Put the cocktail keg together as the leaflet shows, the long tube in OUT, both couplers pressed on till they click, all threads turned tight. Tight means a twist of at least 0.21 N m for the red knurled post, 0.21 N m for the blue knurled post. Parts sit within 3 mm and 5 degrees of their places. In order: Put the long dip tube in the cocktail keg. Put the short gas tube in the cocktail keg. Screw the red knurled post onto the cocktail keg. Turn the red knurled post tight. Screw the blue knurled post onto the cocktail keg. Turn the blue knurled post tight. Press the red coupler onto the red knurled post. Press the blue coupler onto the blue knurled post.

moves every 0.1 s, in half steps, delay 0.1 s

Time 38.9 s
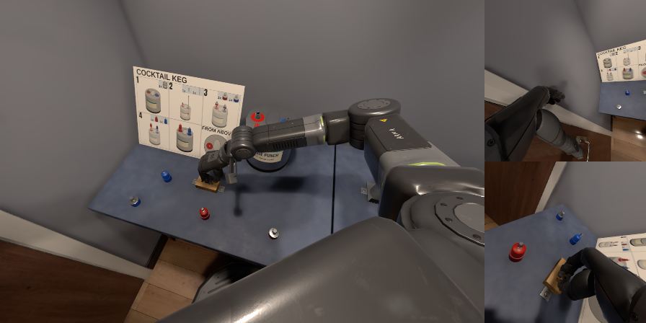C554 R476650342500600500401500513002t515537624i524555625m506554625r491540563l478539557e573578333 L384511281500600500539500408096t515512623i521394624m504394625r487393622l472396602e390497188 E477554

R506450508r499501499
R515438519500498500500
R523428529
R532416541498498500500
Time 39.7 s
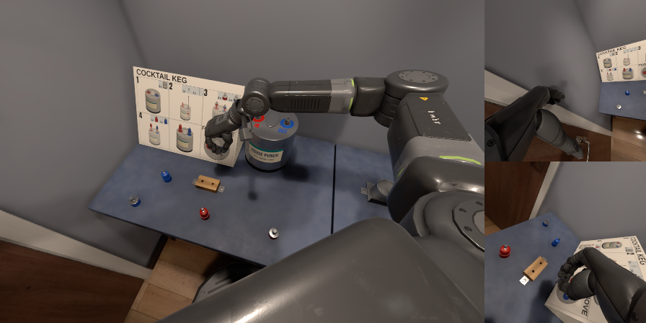C554 R485622355500600500401500511002t515538624i524555625m507554624r490541562l479539557e583562334 L384511281500600500539500408096t515512623i521394624m504394625r487393622l472396602e390497188 E477554

R554420552500496500500
R559424553t501501500e526470489
R561428553500496500500e524470489
R565434553e522474489
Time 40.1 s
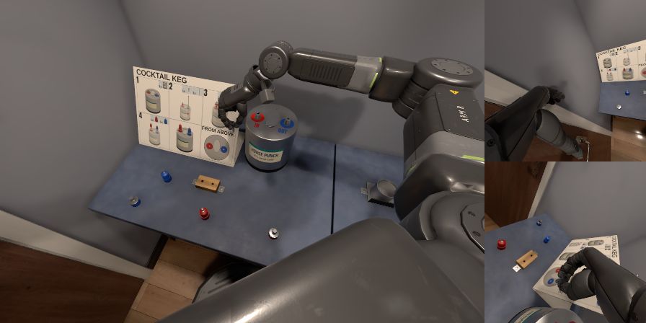C554 R496605366499600500400499509002t515538624i524555625m507553624r490541562l479539557e589556332 L384511281500600500539500408096t515512623i521394624m504394625r487393622l472396602e390497188 E477554

R569440555498496498500
R569458553
R566476551500498500500
R552510538500498500500
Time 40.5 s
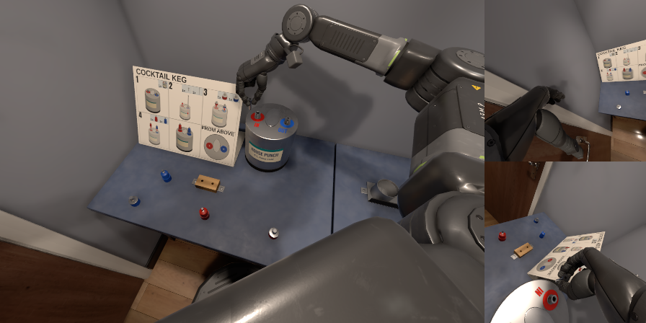C554 R509594378500600500400500506002t516538624i524555625m507553624r490541562l479539557e592551330 L385511281500600500539500408096t515512623i521394624m504394625r487393622l472396602e390497188 E477554

R533530523
R514534509
R504524502
R498512500
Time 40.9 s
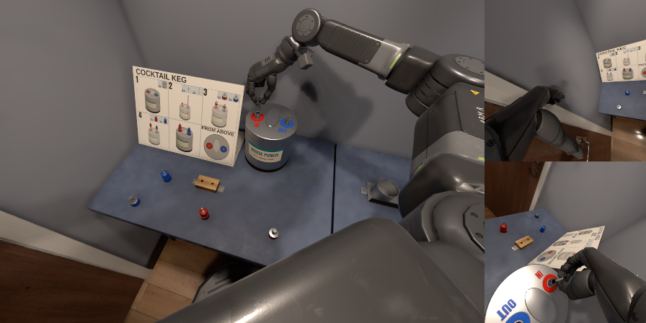C554 R515600382500600499400500505002t516538624i524555625m507553624r490541562l479539557e593553329 L385511281500600499539500408096t515512623i521394624m504394625r487393622l472396602e390497188 E477554

R498506498
hold
hold
hold
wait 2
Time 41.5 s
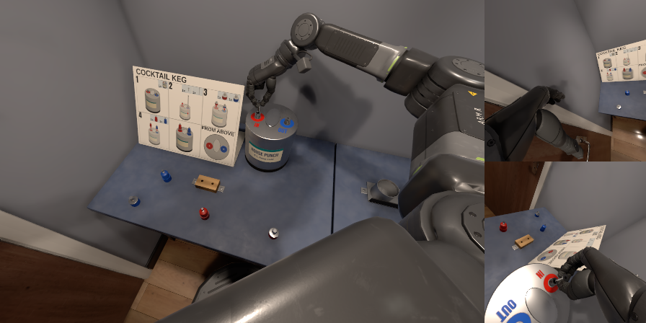C554 R515601382500600500400500505002t516538624i524555625m507553624r490541562l479539557e593554329 L385511281500600499539500408096t515512623i521394624m504394625r487393622l472396602e390497188 E477554

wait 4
Rt500501500m500500501
hold
hold
Ri500498500
Rt500502499m499499499
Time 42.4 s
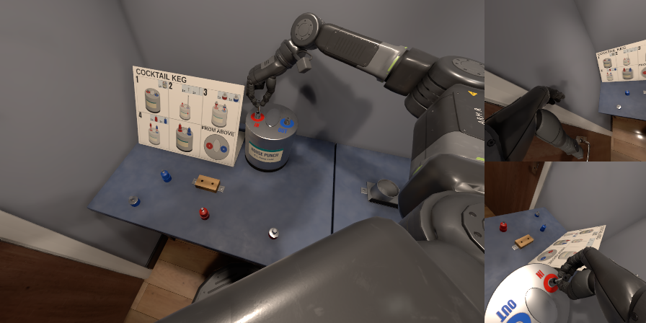C554 R515601382500600500400500505002t516537624i524555625m507554625r490541562l479539557e593554329 L385511281500600499539500408096t515512623i521394624m504394625r487393622l472396602e390497188 E477554

R498500500
R496502500
R496506502
R498510502
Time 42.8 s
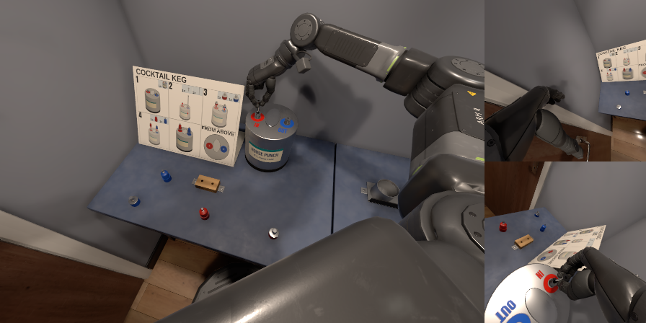C554 R515601382500600500400500505000t515538624i524554625m506553625r490541562l479539557e593554330 L385511281500600499539500408096t515512623i521394624m504394625r487393622l472396602e390497188 E477554

R498514500
R500514498
R502516498
R502516496
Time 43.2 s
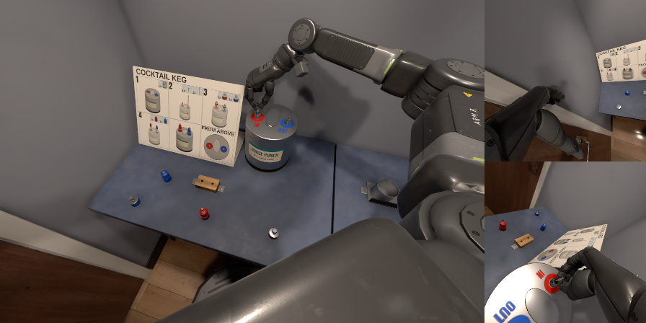C554 R514604382500600499400500505000t515538624i524554625m506553625r490541562l479539557e593555330 L385511281500600499539500408096t515512623i521394624m504394625r487393622l472396602e390497188 E477554

R502514496
R502508498
R502504498t500501500
Rm501500500
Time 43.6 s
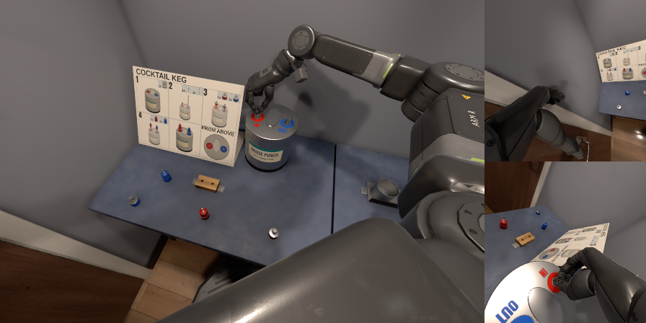C554 R515607382500600499400500505000t515538624i524554625m506553625r490541562l479539557e593557329 L385511281500600499539500408096t515512623i521394624m504394625r487393622l472396602e390497188 E477554

hold
hold
R500500500t500501500
R500502500t500500499i499500500m499500500
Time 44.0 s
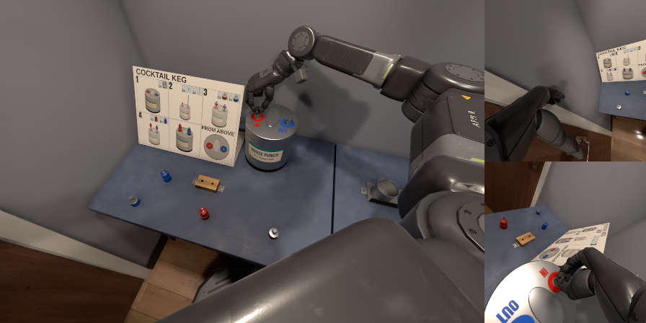C554 R515607382500600500400500505001t515538624i524554625m507553625r490541562l479539557e593557329 L385511281500600499539500408096t515512623i521394624m504394625r487393622l472396602e390497188 E477554

R500504500t500499500i500501500m499501500e500494500
Rt500498500i500502500m500502500
R502502500t500497500i501503500m500503500
Rt500497500i500503500m500504500
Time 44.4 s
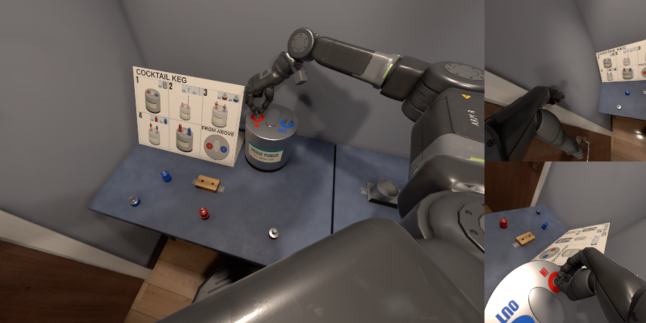C554 R515608382500600500400500505002t515537624i524555625m506553624r490541562l479539557e593556330 L384511281500600500539500408096t515512623i521394624m504394625r487393622l472396602e390497188 E477554

R500502498t500491500i500510500m500513501r500500501l500500501
Rt500486500i500515500m500518501r500500502l500500502
Rt500484500i500517500m500527501
Rt500490501m500515501r500500502
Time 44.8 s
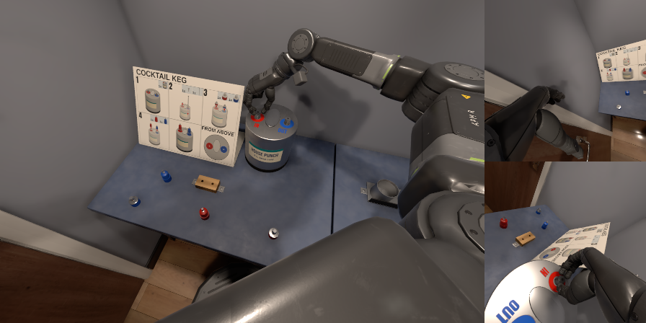C554 R515609382500600500400500505022t515528624i524565625m506565624r490541563l479539558e593556329 L384511281500600500539500408096t515512623i521394624m504394625r487393622l472396602e390497188 E477554

R500498500m500504501l500500501
R500496500
R500486500
R500474498
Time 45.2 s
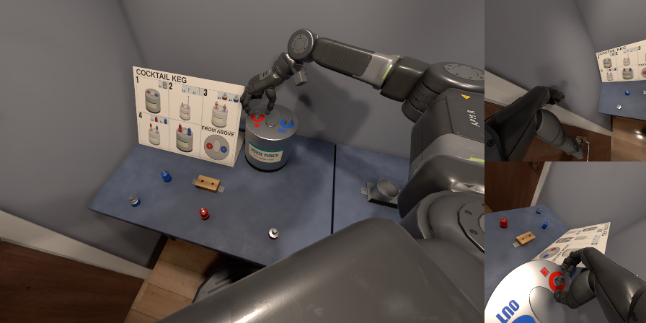C554 R515609382500600499400500505044t515518625i524576625m506578625r490541565l478539559e593556329 L384511281500600499539500408096t515512623i521394624m504394625r487393622l472396602e390497188 E477554

R502454492502498500500
R503442484
R504450460502496500500r500499501
R505470434500494500500
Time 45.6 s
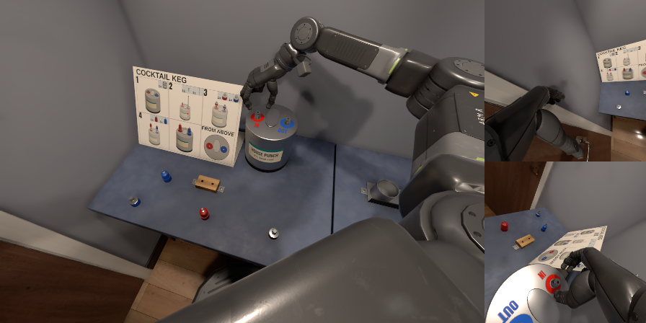C554 R515601380500600500400500505044t515518625i524576625m506577625r490541565l478539559e595554329 L384511281500600499539500408096t515512623i521394624m504394625r487393622l472396602e390497188 E477554

R508496412500492500500
R507518402498490500500
R507534400498488500500e542500460
R508540404500488500500e536498462
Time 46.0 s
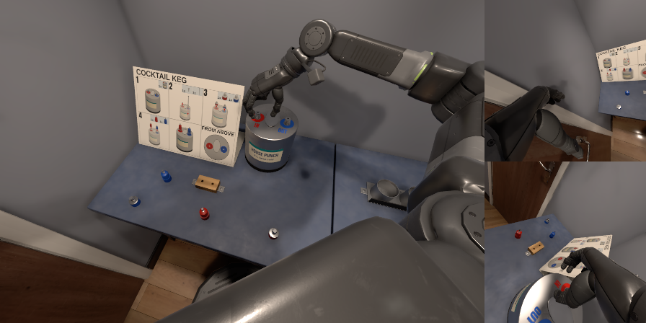C554 R517599364500600501400500499044t515518625i524576625m506577625r490540566l478539559e603553322 L384511281500600499539500408096t515512623i521394624m504394625r487393622l472396602e390497188 E477554

R508546406500490500500
R508550406498490500500
R508554406498488500500
R508556410498486500500
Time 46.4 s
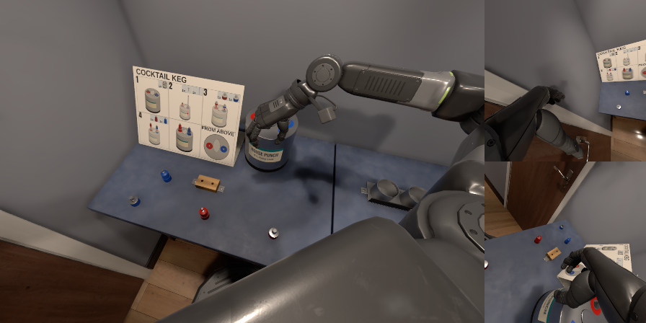C554 R519608344500600501400500491044t515518625i524576625m506577625r490540566l478539559e611553314 L385511281500600500539500408096t515512623i521394624m504394625r487393622l472396602e390497188 E477554

R508558412500486500500
R508560412500488500500
R510560413498488500500
R510562415498486500500
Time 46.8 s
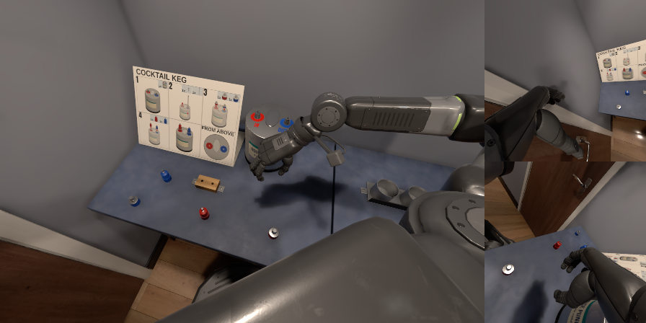C554 R522621325500600501402500482044t515518625i524576625m506577625r490540566l478539559e616555308 L384511281500600500539500408096t515512623i521394624m504394625r487393622l472396602e390497188 E477554

R510564415500486500500
R510564419500486500500
R509564428500488500500
R507558442500488500500
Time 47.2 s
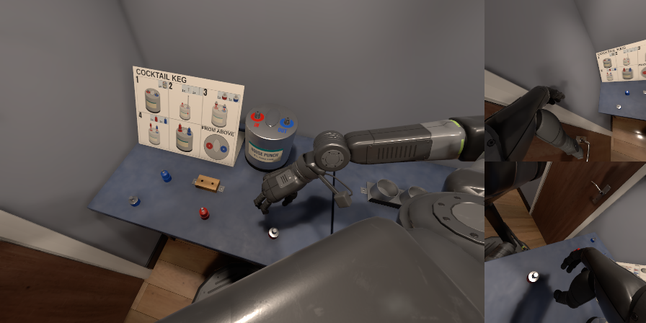C554 R525634308500600501404500472044t515518625i524576625m506577625r490540566l478539559e618557305 L384511281500600500539500408096t515512623i521394624m504394625r487393622l472396602e390497189 E477554

R504544462
R501528482
R500514496
hold
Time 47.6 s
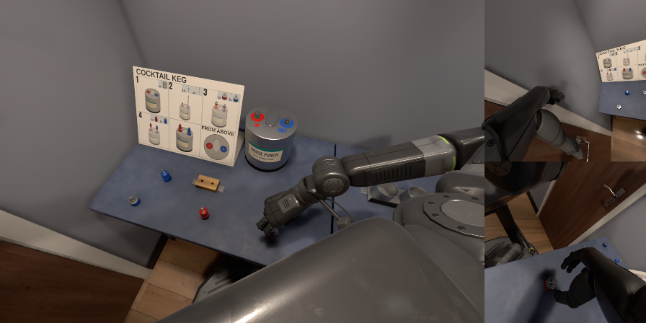C554 R526644299500600501406500467044t515518625i524576625m506577625r490540566l478539559e617561306 L384511281500600500539500408096t515512623i521394624m504394625r487393622l472396602e390497189 E477554

R500500502
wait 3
R500500502
R500500504
hold
hold
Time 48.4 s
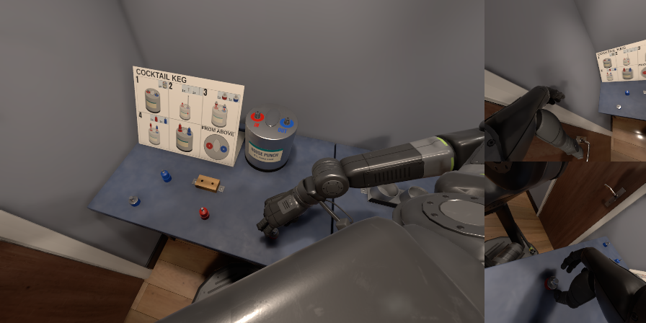C554 R526645299500600501405500467044t515518625i524576625m506577625r490540566l478539559e617561306 L384511281500600500539500408096t515512623i521394624m504394625r487393622l472396602e390497189 E477554

hold
R498508500498498500500t500503499m500499499
R498518500t500504499i500499500r500501498l501500499e489504515
R496534500t500502499i499500500m500499500r500501500l501500500e485512519
R496544502t500502500i500499500r500500499l500500499
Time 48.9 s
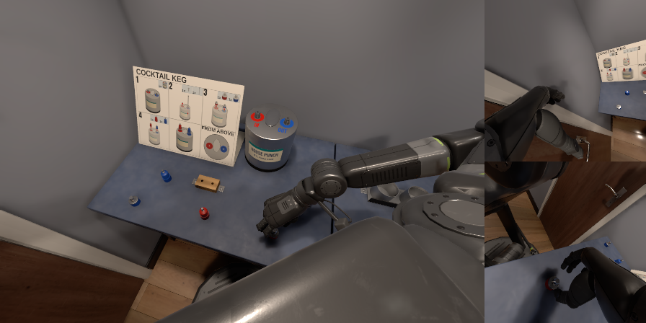C554 R526647299500600500406500466041t515520624i524576625m506576625r490540566l478539559e616562307 L385511281500600500539500408096t515512623i521394624m504394625r487393622l472396602e390497189 E477554

R498550500r500500498l500500499
R500546502i500499500m500499500l500500498
R500532502t500498500m500498500r500500501l500500501
R500518500i500499500
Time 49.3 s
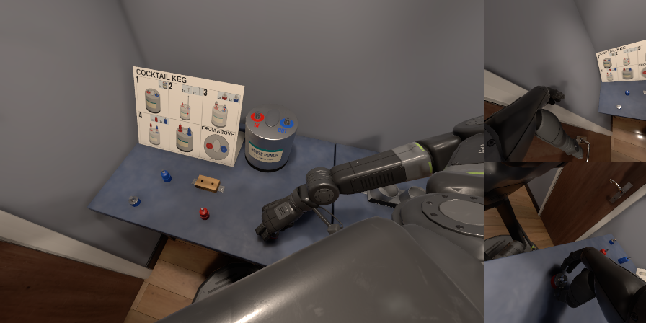C554 R525656299500600500406500467038t515522624i524575625m506575625r490540564l478539558e612567310 L384511281500600500539500408096t515512623i521394624m504394625r487393622l472396602e390497188 E477554

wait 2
R500500502
hold
Rt500502500i500498500m501498500
Rt500504500i500496500m501495500
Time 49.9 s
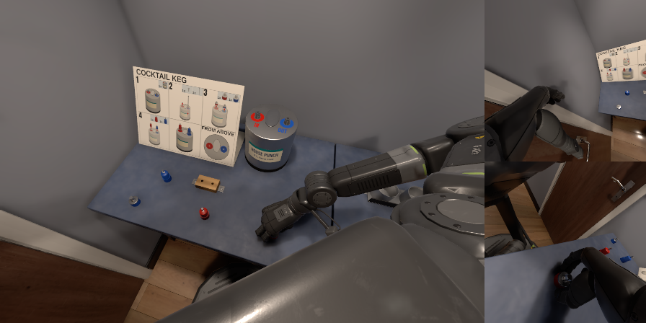C554 R525659299500600500406500467039t515520624i524574625m506574625r490540566l478539559e612568311 L384511281500600500539500408096t515512623i521394624m504394625r487393622l472396602e390497189 E477554

Rt500504500
Rt500504500i500496500m500495500
Rt500503500i500496500m500495500
Rt500503500i500496500m500495500
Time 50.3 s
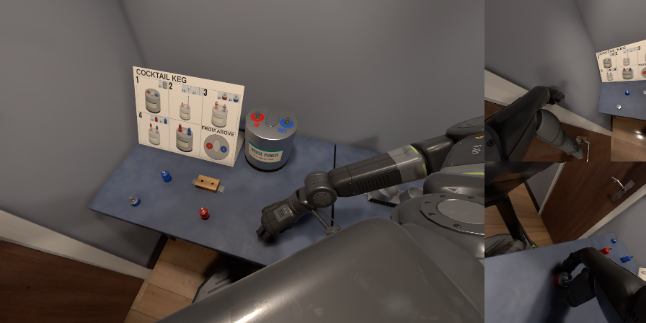C554 R525659299500600500406500467031t515524624i524570625m507569625r490540566l478539559e612568311 L384511281500600500539500408096t515512623i521394624m504394625r487393622l472396602e390497189 E477554

Rt500501500i500496500m499500500
Rt500499500i500496500
Rt500501500i500501500m500499500
Rt500507499i499499500m500496499
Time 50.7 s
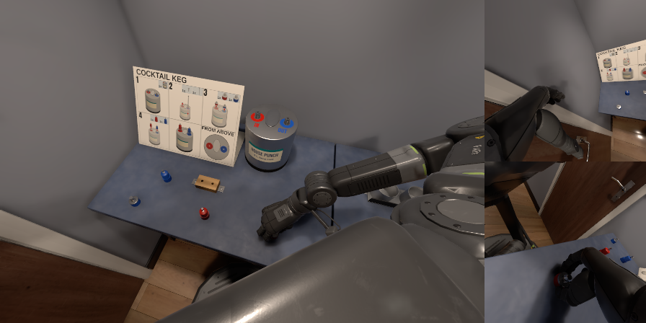C554 R525659299500600500406500467027t515524624i524566625m506567625r490540566l478539559e612568311 L384511281500600500539500408096t515512623i521394624m504394625r487393622l472396602e390497189 E477554

Rt501513497i499497499m500493498r500500497l501500497
Rt501509498m500495498
R500496502t500509498i500496499m500494498r500500497
R500488504t500510498i500495499r500500497l501501498
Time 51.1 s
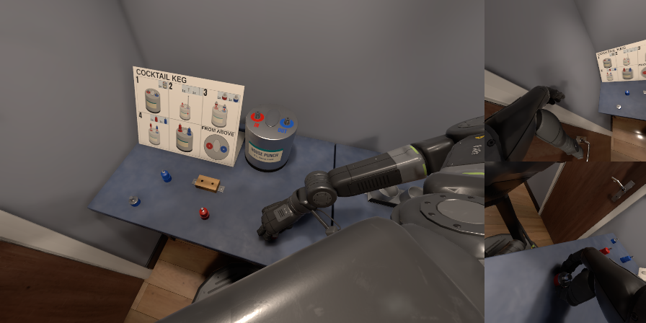C554 R525659299500600500406500467025t515526624i523566625m506566625r490540563l479539557e612568311 L384511281500600500539500408096t515512623i521394624m504394625r487393622l472396602e390497189 E477554

R500476508500496500500l501501498
R501458520500488500500r500500497l500500498
R500438534498480500500t501511498i499496499r500500497l500500498
R500424550498472500500t501512497i499495499m500493498l500500498
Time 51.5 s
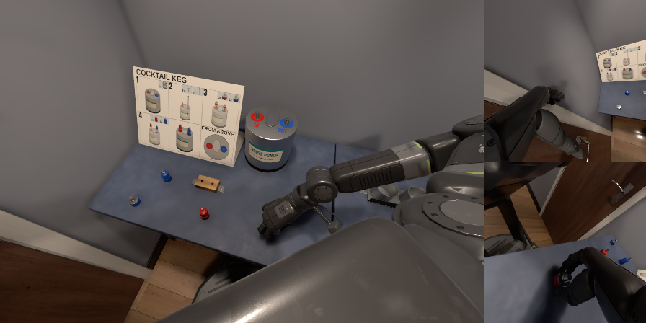C554 R526654300500600500407500463025t515526624i524565625m506566625r490540561l479540555e613565310 L384511281500600500539500408096t515512623i521394624m504394625r487393622l472396602e390497189 E477554

R501418562500466500500t501513496m500493497r500501498l500501498
R499418568500464500500t501514496i499494498m499492497r500501498l500501498
R497420570498464500500
R497420574498462500500r500501499l500501499
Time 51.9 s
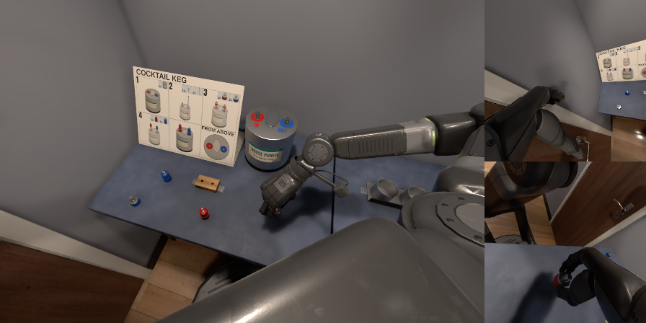C554 R526638312500600500418500443024t515527624i524565625m506566625r490541558l478541552e612560312 L384511281500600500539500408096t515512623i521394624m504394625r487393622l472396602e390497188 E477554

R495420576500462500500m500492497
R493424576500464500500
R494428578500464498500r499501499e452484550
R494432580500464498500e448482550
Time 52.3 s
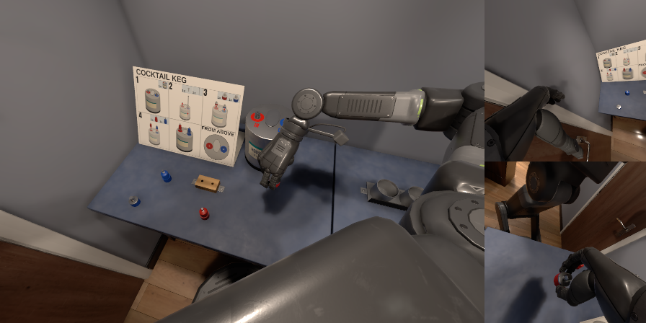C554 R524622327499600500436499423024t515527624i524565625m506566625r490542557l478542551e606558319 L384511281500600500539500408096t515512623i521394624m504394625r487393622l472396602e390497188 E477554

R490432585500464498500e442482551
R490436587500464498500e432480553
R488440587500464498500
R488444591500464498500
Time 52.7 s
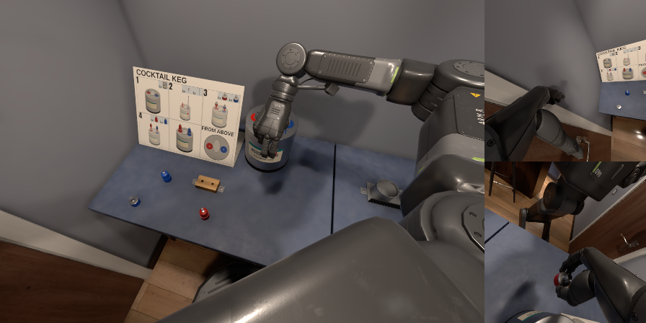C554 R522608344499600499458499409024t515527624i524565625m506566625r490542556l478542551e594554329 L384511281500600500539500408096t515512623i521394624m504394625r487393622l472396602e390497188 E477554

R486448593502464500500
R484460597502466500500
R482470597502466498500e390472537
R486488587502470498500e389466531
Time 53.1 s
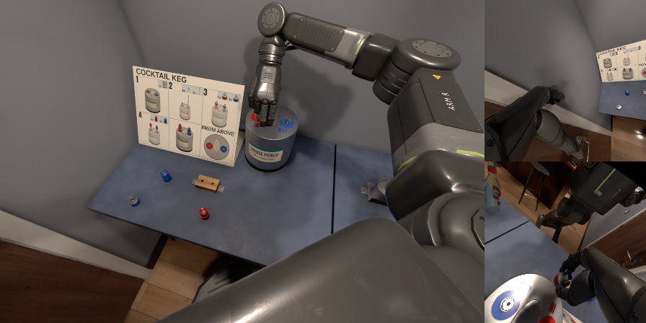C554 R518597363498600499482499402024t515527624i524565625m506566625r490542556l478542551e575550338 L385511281500600499539500408096t515512623i521394624m504394625r487393622l472396602e390497188 E477554

R489504573502474498500e389462519
R493520558502478498500e396470511
R496536544504484498500e414496506
R501542528504490498500e444514503
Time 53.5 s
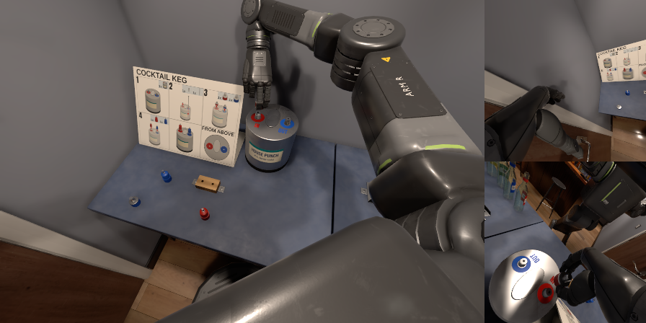C554 R515597379499600498502498400024t515527624i524565625m506566625r490542556l478542551e552544342 L384511281500600499539500408096t515512623i521394624m504394625r487393622l472396602e390497188 E477554

R505536512
R504522504
R504512500
R504502498502500500500
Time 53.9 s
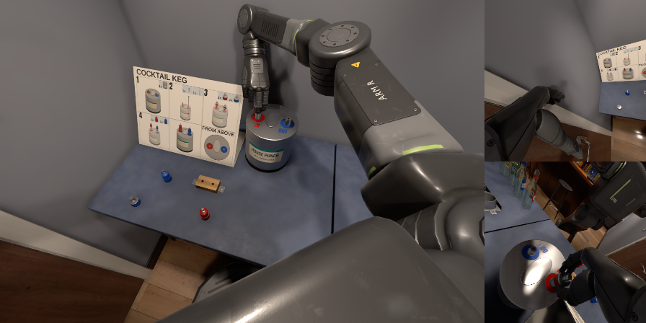C554 R515604382500600499507499400024t515527624i524565625m506566625r490542556l478542551e544547342 L384511281500600499539500408096t515512623i521394624m504394625r487393622l472396602e390497188 E477554

R502500498
hold
hold
hold
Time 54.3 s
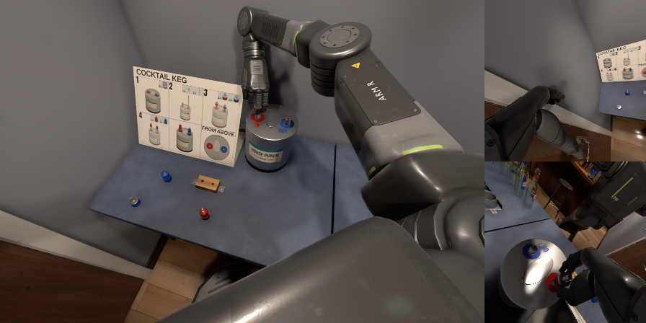C554 R515605383500600499507499400024t515527624i524565625m506566625r490542556l478542551e545547342 L384511281500600499539500408096t515512623i521394624m504394625r487393622l472396602e390497188 E477554

hold
hold
R506496496
hold
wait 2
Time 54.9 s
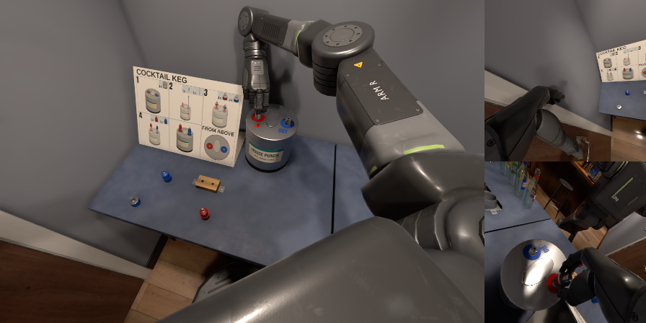C554 R515605382500600499506499400024t515527624i524565625m506566625r490542556l478542551e546546342 L384511281500600499539500408096t515512623i521394624m504394625r487393622l472396602e390497188 E477554

hold
R500500496
R500504496
R500508496
R500514496502500500500
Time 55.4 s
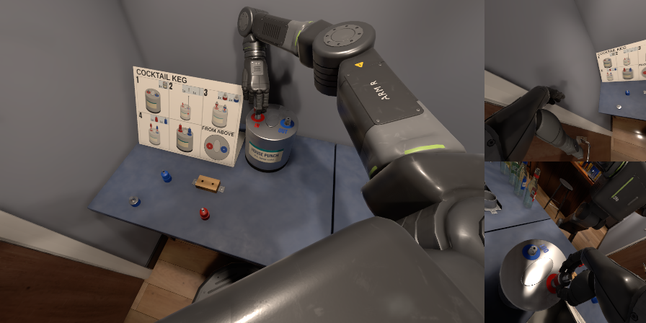C554 R515605382500600499507499400024t515527624i524565625m506566625r490542556l478542551e546547342 L384511281500600499539500408096t515512623i521394624m504394625r487393622l472396602e390497188 E477554

R500516498
R502516498
R502512498
R504506500
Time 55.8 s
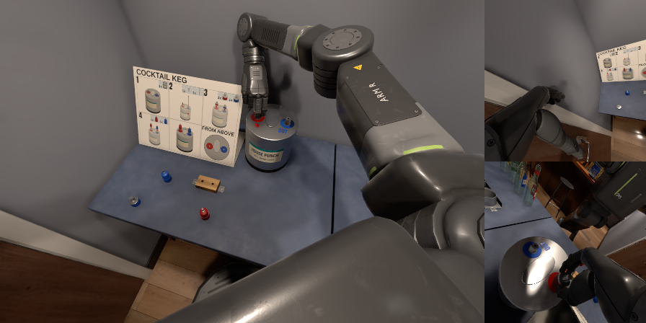C554 R515609382500600500507500400024t515527624i524565625m506566625r490542556l478542551e546548342 L385511281500600499539500408096t515512623i521394624m504394625r487393622l472396602e390497188 E477554

hold
R502500498
hold
hold
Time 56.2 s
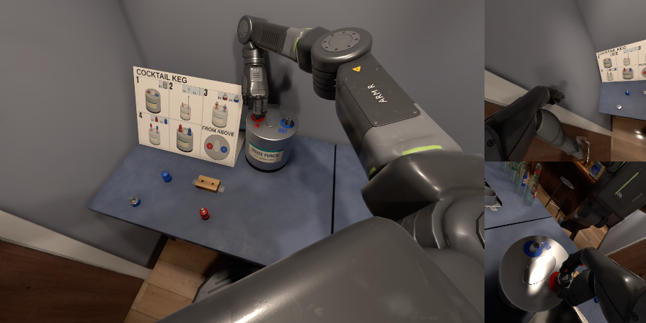C554 R515610382500600500507500400024t515526624i524565625m506565625r490542556l478542551e546549342 L384511281500600499539500408096t515512623i521394624m504394625r487393622l472396602e390497188 E477554

R502500498500528500500
R502500498500558500500
R502500500500588502500e580494494
R502500500500604502500
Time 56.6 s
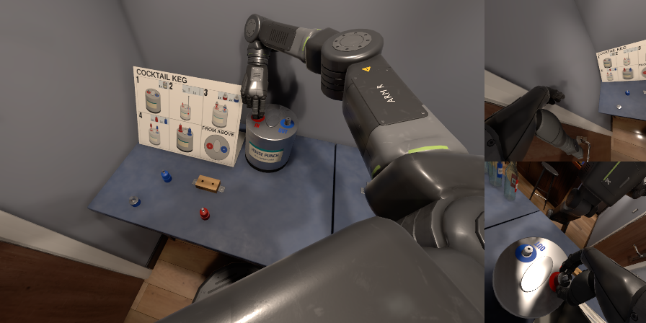C554 R515610382500600500480500402024t515526624i524565625m506565625r490542556l478542551e551549342 L384511281500600499539500408096t515512623i521394624m504394625r487393622l472396602e390497188 E477554

R502500500500614502500e625484474
R502500500500616502500
R502500500500618502500
R502500500500616502500e606476451
